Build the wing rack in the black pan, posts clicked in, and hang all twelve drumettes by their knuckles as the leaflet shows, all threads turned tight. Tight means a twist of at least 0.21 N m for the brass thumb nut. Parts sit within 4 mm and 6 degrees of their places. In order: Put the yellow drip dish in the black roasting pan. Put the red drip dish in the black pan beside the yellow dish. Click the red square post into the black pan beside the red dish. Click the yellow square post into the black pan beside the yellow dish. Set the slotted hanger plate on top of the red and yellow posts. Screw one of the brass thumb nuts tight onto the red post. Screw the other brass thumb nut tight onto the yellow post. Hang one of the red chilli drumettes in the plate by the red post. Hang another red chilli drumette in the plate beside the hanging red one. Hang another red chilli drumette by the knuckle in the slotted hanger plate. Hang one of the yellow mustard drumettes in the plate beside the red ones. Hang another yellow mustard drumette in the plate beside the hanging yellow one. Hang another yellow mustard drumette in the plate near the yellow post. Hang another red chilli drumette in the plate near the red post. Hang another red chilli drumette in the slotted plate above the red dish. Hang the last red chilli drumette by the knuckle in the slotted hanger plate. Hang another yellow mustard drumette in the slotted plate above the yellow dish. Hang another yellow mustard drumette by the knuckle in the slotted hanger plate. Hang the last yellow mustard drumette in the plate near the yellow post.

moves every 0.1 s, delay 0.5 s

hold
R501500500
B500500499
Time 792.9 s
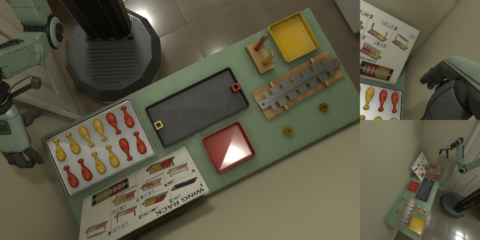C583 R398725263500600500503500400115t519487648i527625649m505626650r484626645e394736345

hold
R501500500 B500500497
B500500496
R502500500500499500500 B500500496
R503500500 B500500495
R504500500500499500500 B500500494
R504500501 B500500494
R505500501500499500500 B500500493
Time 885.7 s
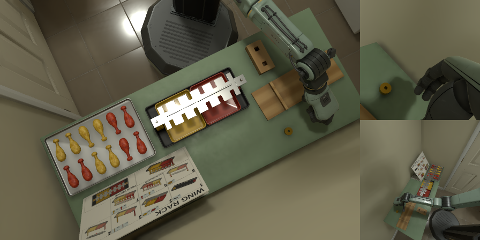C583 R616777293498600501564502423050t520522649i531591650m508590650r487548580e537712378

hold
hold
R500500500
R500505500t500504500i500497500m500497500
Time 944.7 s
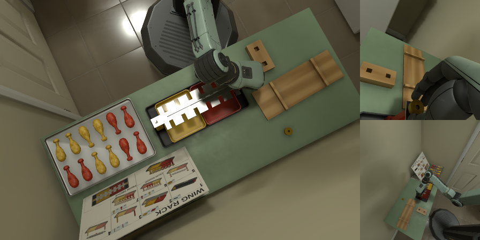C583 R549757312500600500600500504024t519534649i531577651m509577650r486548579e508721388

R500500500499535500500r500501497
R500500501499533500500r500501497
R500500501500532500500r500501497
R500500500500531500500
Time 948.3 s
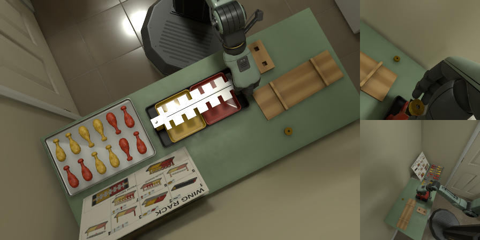C583 R549757313500600500549500413031t519531649i531581651m508581650r486549577e505725415

R500500499501464501500
R500500500501468500500
R500500500501477500500
R499500500501489500500
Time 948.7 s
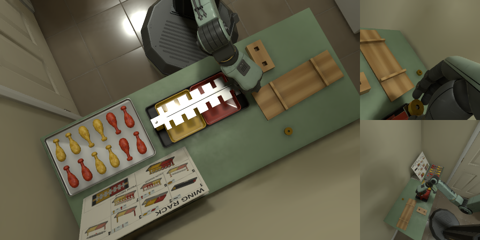C583 R549757313500600499586500449030t519531649i530580650m508581650r486548580e506724405

hold
hold
hold
R501500500t500503500i500498500m500497500
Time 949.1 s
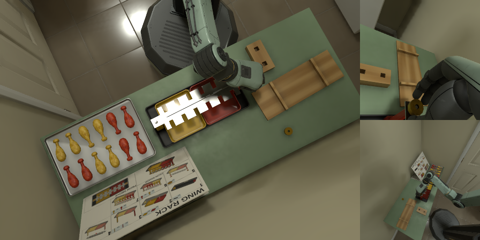C583 R549757312500600499600500500030t519531649i530580650m508581650r486548580e508721390

R501500500500502501500t500505500i500496500m500495500
R500500500500504501500m500495500
R500500501500507500500t500504500i500501500m500495500
R500500501500515500500t501501500i501500500m500499500
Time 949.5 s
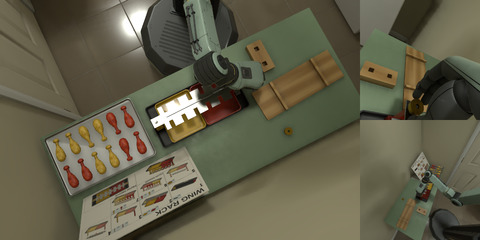C583 R549757312500600500599500510030t519531649i530580650m508581650r486548580e508720386

R499501501500524500500t501505499i500498500m500498499r500500499
R499501501500531500500t502509498i499495499m500497498r500500496
R500500501499536500500t501510498m500495498
R500500501499538500500r500500496
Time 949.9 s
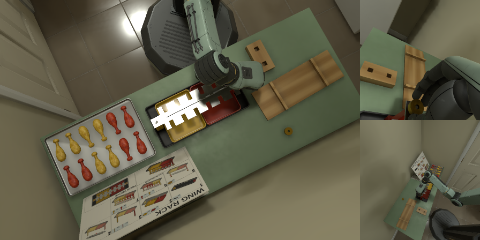C583 R549757312499600500600501507024t519534649i530578650m508577650r486548580e508721387

R500500501499537500500t501510497i500495499m500494498r500500497
R501500501499535500500r500500497
R501500501499534500500r500501497
R501500501499532500500
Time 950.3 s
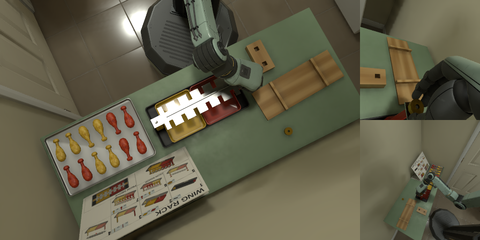C583 R549757312499600501597501474022t519536649i531578650m508576650r486548578e507723396

R501499501499531500500t502510498r500501497
R501500501500531500500
R501500500500531500500r500501497
R501500500500531501500
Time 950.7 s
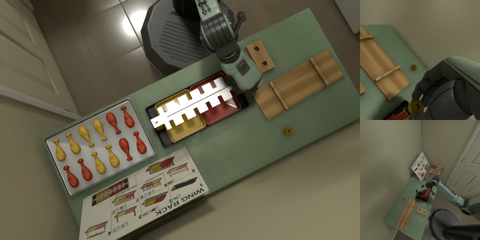C583 R549757313500600501568501427021t518536648i531577650m508576650r486548574e506725411

R501500501500532501500
R502500500500533501500t503510498r500501499
R502500500500535501500
R502500500500537500500
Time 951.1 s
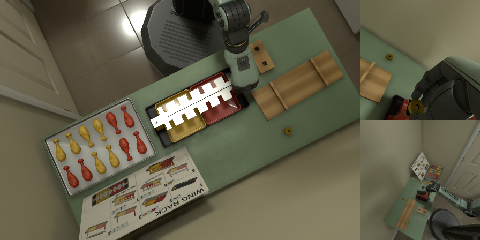C583 R549757313500600501527501404021t518536648i531577650m508576650r486550570e505725416

R502500500500535500500
R502500499500530501500
R501500499500521501500
hold
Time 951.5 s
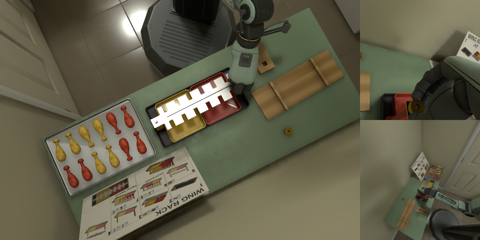C583 R549757313500600500479500402021t519536649i531577650m508576650r486551568e507725412

R501499500
hold
hold
hold
